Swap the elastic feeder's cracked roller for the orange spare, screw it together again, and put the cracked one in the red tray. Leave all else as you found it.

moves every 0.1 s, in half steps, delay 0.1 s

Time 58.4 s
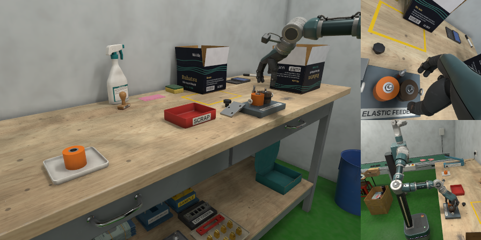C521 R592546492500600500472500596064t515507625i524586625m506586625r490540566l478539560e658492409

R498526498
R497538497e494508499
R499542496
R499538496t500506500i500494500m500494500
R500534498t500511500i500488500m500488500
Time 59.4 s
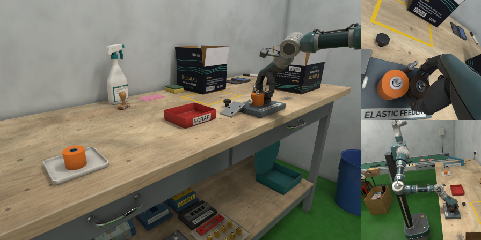C521 R592558492500600500472500596046t515517624i524577625m506578625r490540565l479539558e655496408

R500498498t501514498r500500497l501500497
Rt501516498i499490499m500490499r500500497l501500497
Rr500500497
Rr500500497l500500498
R500488498r500501497l500500498
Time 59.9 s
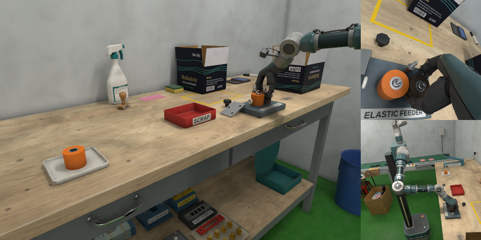C521 R592558492500600500472500596044t515517624i523576625m506576625r490540560l479539554e655496408

R501472496
R499448496r500501498l500501498
R499428496
R488420492
R473426488t501517497r500501499l500501499
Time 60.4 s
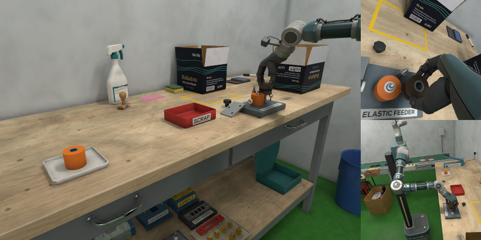C521 R591545491500600500472500596043t515517624i523576625m506575625r490541558l479540552e658491409

R446448479e490484529
R417476469e476496538
R402494465m500493498r499501499l500501500
R397498464
R397496462
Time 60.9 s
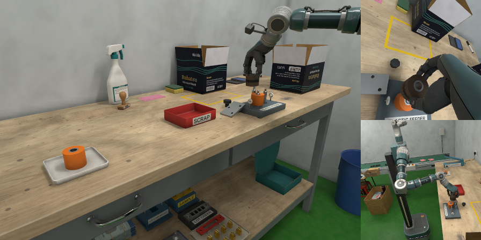C521 R570538484500600500472500596043t515518624i523576625m506575625r490542556l478542551e650492419

R399498459
R399498459
R399498461
R399496461500498502500
R401496461
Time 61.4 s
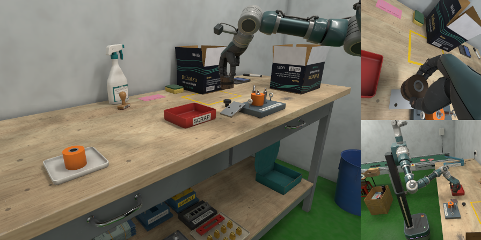C521 R543538475500600500472500596043t515518624i523576625m506575625r490542556l478542551e629504424

R401496461
R401498461
R405508462
R412524464
R434544472
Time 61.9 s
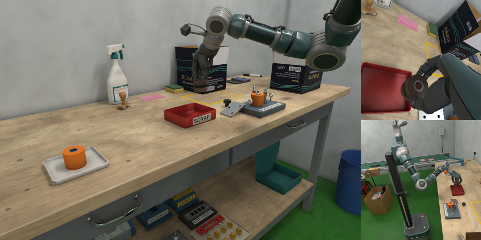C521 R518541465500600500472500596043t515518624i523576625m506575625r490542556l478542551e604513423

R461562482
R486562491e493510485
R497548495
R502526498
R501510496
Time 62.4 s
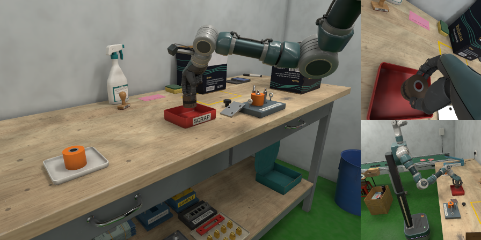C521 R513554463500600500472500596043t515518624i523576625m506575625r490542556l478542551e601516419

hold
hold
R500498498
R505508503497500505500
R507520505496500511500
R509534502498500509500
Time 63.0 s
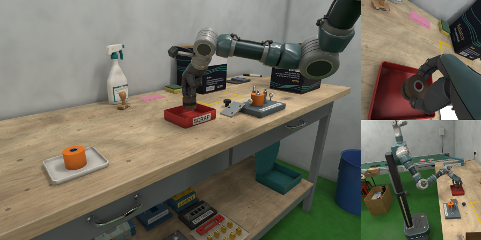C521 R513556464497600499472501596043t515518624i523576625m506575625r490542556l478542551e603516418

R504538499499500504500
R500532498
R499522496
R499516496
R502514498t501513498i500493499m500495498r500501500
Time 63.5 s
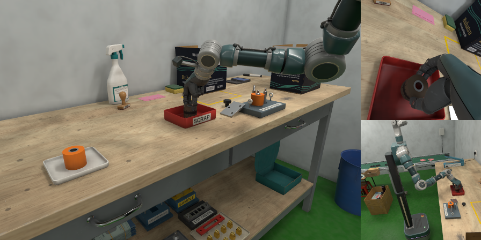C521 R513564464494600498472500596043t515518624i523576625m506575625r490542556l478542551e603518416

Rt500504500i500498500m500498500
R499500496500502500500t500499500i500501500m500501500r500499500
Rt500499500i499502500m500501500r500499500
Rt500499500i500502500m500502500
R502500498t500498500i500502500m500503500
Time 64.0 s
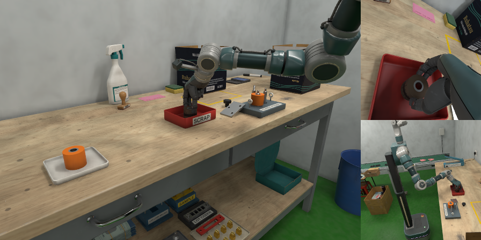C521 R513566464494600498473501596047t515515625i523578625m506577625r490542556l478542551e603518416

Rt500494500i500505500m500506500r500500501l500499501
Rt500492500i500508500m500509500r500498503l500500503
Ri500506500r500499506l500499504
Rr500499504l501497504
R500496498r500500503l501498504
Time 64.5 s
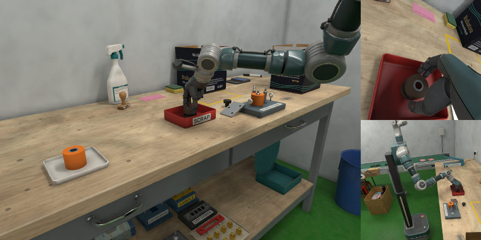C521 R513566464494600498473501596063t515508625i524586625m506586625r490540561l478541555e603518416

R500480498r500500502l501499503
R499462496r500500502
R499438494r500500502l500500502
R494424491500498500500r500500502e497484523
R486418483502496500500r500500502e489482525
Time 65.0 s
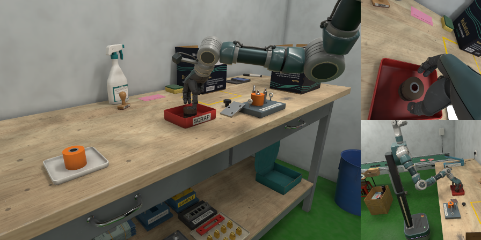C521 R513556464494600498472500596064t515507625i524586625m506587625r490540564l478539559e603516418

R475424469502492498500
R456436450500486498500
R442452433500482500500
R433472423502480500500
R429486420502478498500
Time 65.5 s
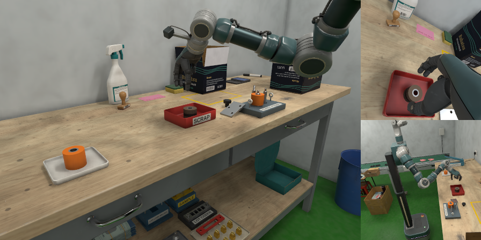C521 R502540452495600498462500592064t515507625i524586625m506587625r490540566l478539559e593516420

R426494418502478500500
R429498420500478500500e443502484
R431500419500478500500e443500484
R429498420502478500500e440498481
R428498418502478500500
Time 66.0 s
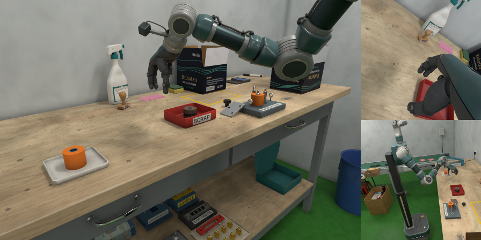C521 R483539431496600498444500583064t515507625i524586625m506587625r490540566l478539559e577516414

R428498418500478500500
R428498418500476500500
R428498418502476500500
R428498418502478500500
R428498418502478500500e436482469
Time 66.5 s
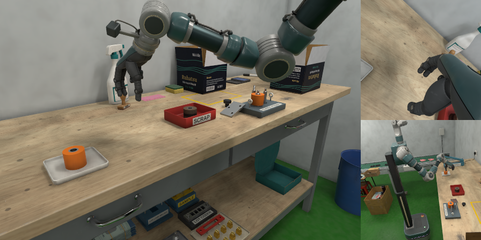C521 R464539410498600499428500569064t515507625i524586625m506587625r490540566l478539559e560515406

R428498418502478500500e438478469
R429498420500478500500e437474467
R430498417500478500500e436460482
R431504419500478500500e434444497
R439522432502478500500e443442503
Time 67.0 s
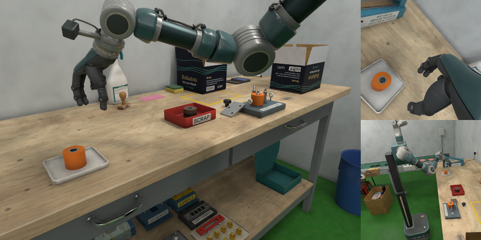C521 R444539389500600499415500553064t515507625i524586625m506587625r490540566l478539559e542505400

R453546447502478500500e455450500
R474566467500482500500e474466502
R493572485498486502500e489482507
R503562497498490502500e496488511
R504544501500494500500e495490505
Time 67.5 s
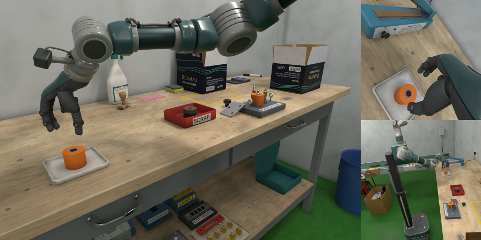C521 R435554379500600500408500538064t515507625i524586625m506587625r490540566l478539559e536497401

R502522500e496494501
Re500498498
hold
hold
hold
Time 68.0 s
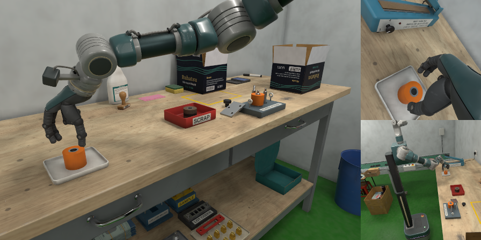C521 R435558379500600500407500536064t515507625i524586625m506587625r490540566l478539559e535496401

hold
R502500500
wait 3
R506512501e499494504
R509526504e498492509
R508532506e498498502
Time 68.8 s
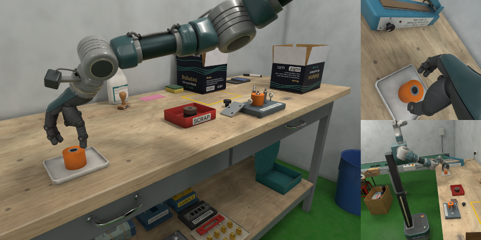C521 R436561380500600500407500536064t515507625i524586625m506587625r490540566l478539559e535495402

R507530503t500502500i500497500m500497500
R503526497t500507500i500492500m500492500
R503524497t500511500i500488500m500488500
R502514498t500511500i500489500m500489500
Rt500509500i500495500m500495500
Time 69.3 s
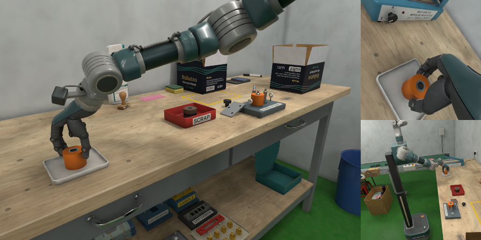C521 R437567381500600500407500536046t515515625i524576626m506576626r490540566l478539559e535497400

Rt501501500i500499500m500499500
Rt501508498i499496499m500497498r500500498l501500499
Rt501515497i499493498m500493497r500500497l501500497
Rt501517497i499492499m500492498r500500497
Rt501518497i499490498m500491498r500500497l501500497
Rr500500497
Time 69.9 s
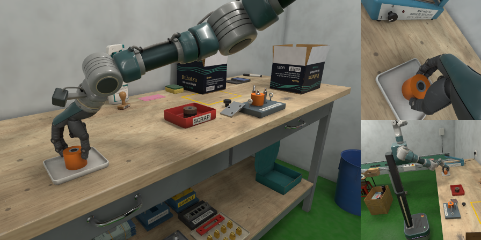C521 R437567381500600500407500536044t515516624i524575625m506575625r490540563l479539557e535497400

R502496498r500500497l501501498
R502480498i499491499r500500497l500500498
R502460500
R504436501r500501497l500500498e498474529
R509420504e499462541
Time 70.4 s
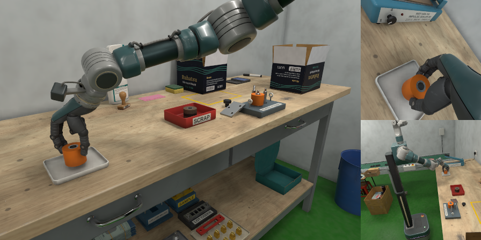C521 R437562381500600500407500536044t515516624i524575625m506575625r490540559l479539554e536495403

R521414512500502500500e507462550
R533420521500506498500r500501499l500501499e518472553
R551432534500508498500e532480560
R568446546500510500500e548486567
R582464555500514500500r499501499l500501499
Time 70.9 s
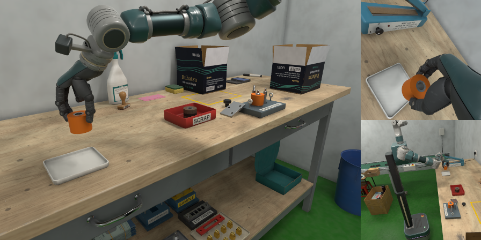C521 R445542387500600500409500541044t515516624i524574626m506575625r490541557l478541552e543488419

R589482560500516498500
R590496562500514498500
R590500564500514500500e582500553
R590502564500516498500e585496550
R590500562500516498500e584494545
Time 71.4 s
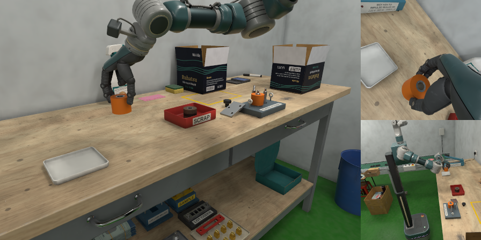C521 R469538404499600500415499553044t515516624i524574626m506575625r490542556l478541551e564488435

R589500560500514498500e587492540
R589500560500514500500e592488535
R589500560500516500500e593484530
R590500562500516498500e594480524
R588500562502514498500e595476520
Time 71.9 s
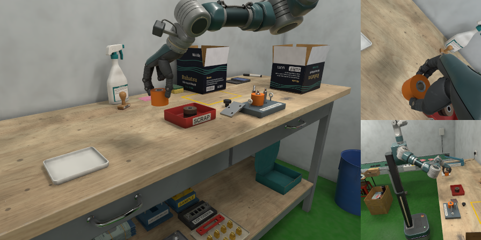C521 R493538421499600500423500564044t515516624i524574626m506575625r490542556l478541551e589485444

R587500560502514498500e596474515
R589500560500514500500e597468511
R589498560500516500500e595464505
R589498560500516500500e594460499
R587498560500514500500e591456494
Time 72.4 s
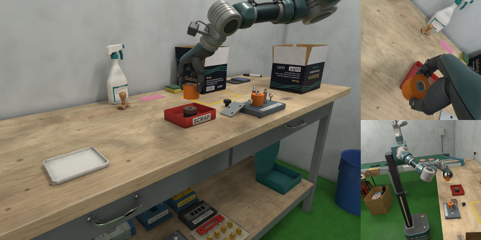C521 R517538438500600500433500574044t515516624i524574626m506575625r490542556l478541551e614476446

R590500562500514498500e588450490
R590500562500516498500
R589500560500516500500
R587498560500514500500
R588498562502514500500
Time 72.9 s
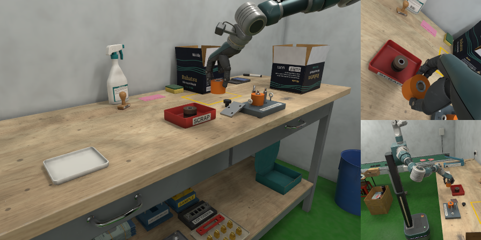C521 R541539455500600500444500583044t515516624i524574626m506575625r490542556l478541551e635463442

R590498562502516500500
R590498562500516500500
R589498560500516498500
R587498560500514500500
R587500560500514500500
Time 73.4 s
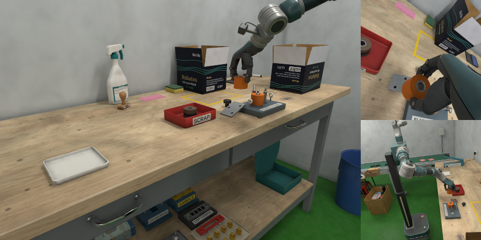C521 R565538472500600500456500590044t515516624i524574626m506575625r490542556l478541551e649450435

R590498562500516500500
R589498560502516500500
R585502557502514500500
R573510549500514500500
R546520531500510500500
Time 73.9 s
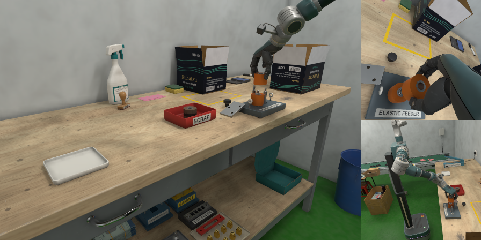C521 R588539489500600500468500595044t515516624i524574626m506575625r490542556l478541551e654443430

R519526510502506498500
R502518500
R499506496
hold
hold
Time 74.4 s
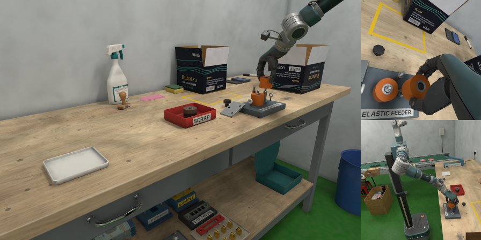C521 R592544492501600500472500596044t515516624i524574626m506575625r490542556l478541551e653444431

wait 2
R499498496
hold
R499496494
hold
R499498496500500502500
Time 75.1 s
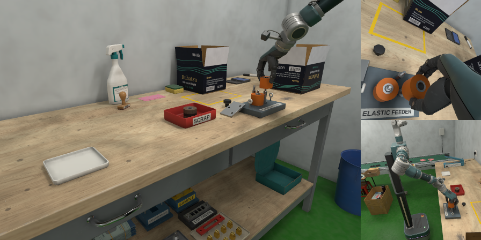C521 R592543492501600500472500596044t515516624i524574626m506575625r490542556l478541551e653444431

hold
R502498498
R502498500
R502502502
R500506500
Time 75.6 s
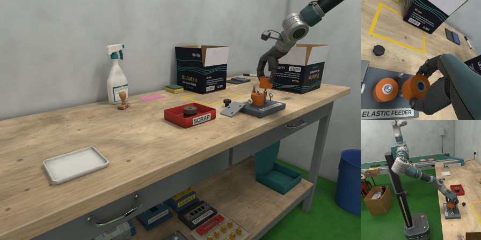C521 R592544492500600500471500596044t515516624i524574626m506575625r490542556l478541551e653445431

R502508498
R501506496
R501506496
R499508496
R499508496
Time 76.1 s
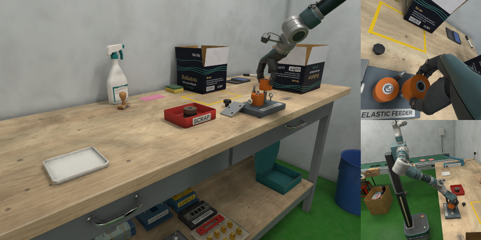C521 R592546493500600500471500596044t515516624i524574626m506575625r490542556l478541551e652446432

R499506496
R501506496
R501508496
R499506496
hold
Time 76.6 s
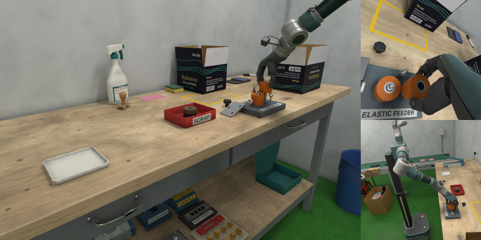C521 R592549492500600500471500596044t515516624i524574626m506575625r490542556l478541551e652447433

Rt500518497m500492499r500501500
hold
hold
R501514496
R501532496
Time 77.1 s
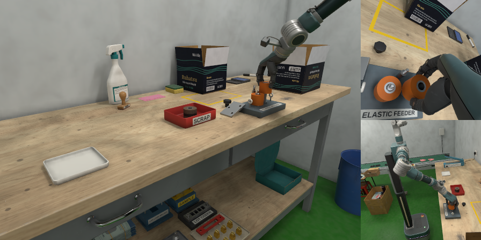C521 R592550493500600500472499596044t513516624i524574626m506575626r490543556l478541551e651448433

R499538496
R499532496
R501526496
R501520496t502513498i499493498m500494498
R501510496500502500500t501504500i500498500m500498500
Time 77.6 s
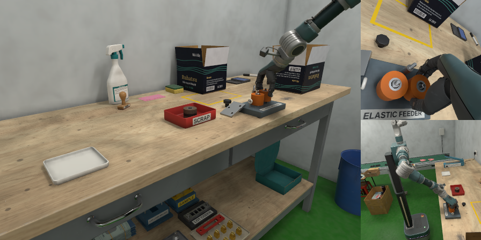C521 R592558493500600500471500596044t513516624i524574625m506575626r490543556l478541551e648452435

Rt500499500i500501500m500501500
Rt500499500i500501500m500501500
Rt500498500i500502500m500502500
Rt500498500i500502500m500502500
Rt500495500i500507500m500506500r500499501l500499501
Rt501493500i500509500m500509500r500498504
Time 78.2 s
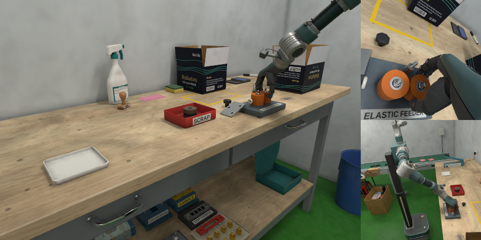C521 R592559492500600500472500596050t514513624i524578626m506578626r490543556l478541551e648453435

Rt501495500r500499504l501498505
Rr500499507l501499504
hold
R500484498r500499505l500500502
R500464498r500500502
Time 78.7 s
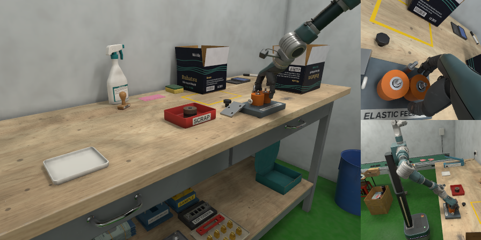C521 R592559492500600500472500596064t514507624i524586626m506587626r490540564l478540556e648452435

R499438496l500500502
R494420493502500498500t501499500i500502500m500501500r500500501
R467426483503492493500t501497500i500504500m500503500l501500502
R434448470506484488500
R407474460509480484500t500498500
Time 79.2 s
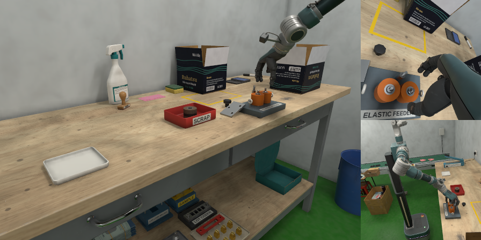C521 R588542491503600502469499595068t515505624i524589626m506588626r490540566l478539558e652446433

R396492456510478481500l500500501
R393502454510476481500
R395510452510474481500e440562534
R417532459510476481500e435558531
R442558472510478481500
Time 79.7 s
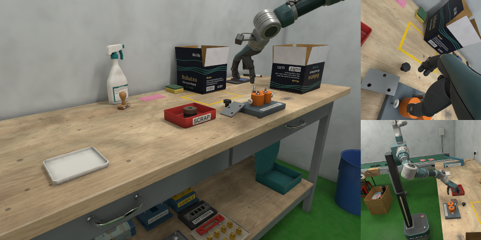C521 R561542480518597513449498586071t515504624i524590626m506589626r490540566l478539560e638462441

R472580484507482486500
R492586490506484488500
R501572494505488493500
R501550496505492495500
R501526496503496497500
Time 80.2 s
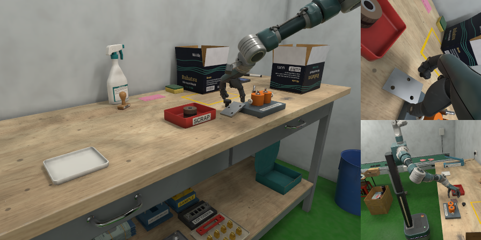C521 R556561478527594522437500578071t515504624i524590626m506589626r490540566l478539560e629473442

hold
hold
hold
hold
R500512500
R498524500500502500500t500503500i500498500m500497500
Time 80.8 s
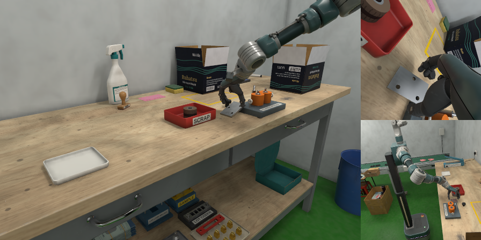C521 R556565478528593523436500577071t515504624i524590626m506589626r490540566l478539560e628474442

R498530498t500509500i500493500m500492500
R500526498t500512500i500489500m500488500
R502514498t500505500i500490500m500495500
Rt500499500i499500500m500501499
Rt500507500i499499500m500496499r500500499l501500499
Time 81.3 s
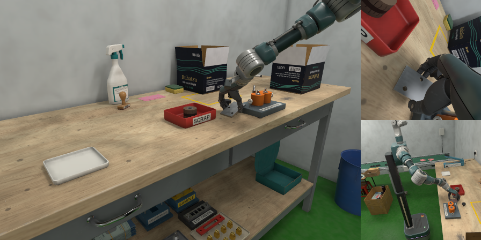C521 R556570478528593523437500578057t515510624i524582626m506582626r490540566l478539560e626477442

Rt501516498i499495499m500492498r500500497l501500497
Rt501522497i500491499m500489498
Rt501520497i500491499r500500497l501500497
Rt501521497i499489499m500487498r500500497
Ri499489499r500500497l500500498
R499496496r500500497l500500498
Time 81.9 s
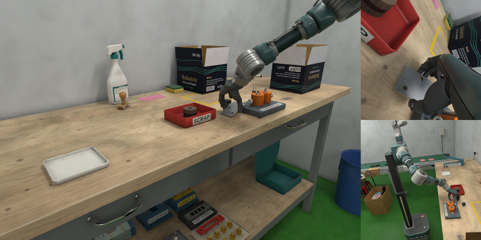C521 R556570478528593523437500578054t515513624i524581625m507581625r490540561l479539555e626477442

R500482498
R500464498r500501497l500501498
R502440498
R502424498
R509416502498500502500m499488497r500501498l500501498
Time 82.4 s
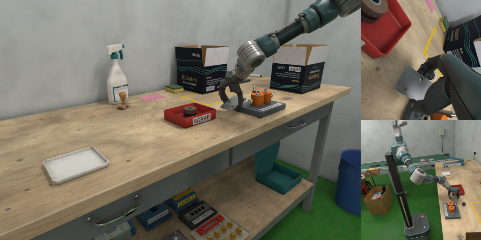C521 R556559478528593523437500578054t515512624i524581625m507581626r490541558l479540553e630472442

R520416508497500505500
R543428519492500510500
R564444529487500517500r499501499l500501500
R584468536482500520500
R593486540481500523500
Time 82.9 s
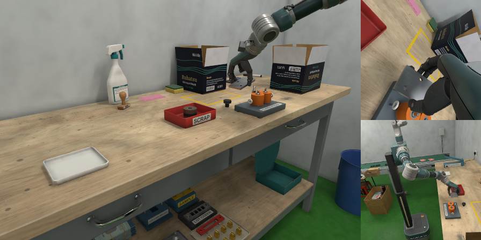C521 R569543484517598514437500577054t515512624i524581625m506581625r490542556l478542551e645455437

R589500541481500523500
R578508536483500522500
R548516522487502517500
R520522508494502510500
R503516497497500505500
